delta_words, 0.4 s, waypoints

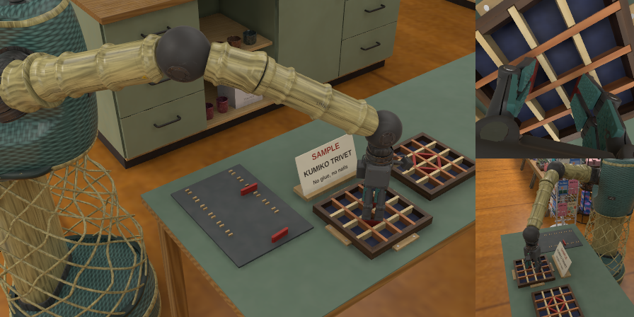R 312 943 1066, 1 100 0, -19 0 -98, 60. Base. Camera 982, -2 59 81, 100 3 0

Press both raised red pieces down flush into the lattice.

R up 15 tipright 1 close 1 B500500500
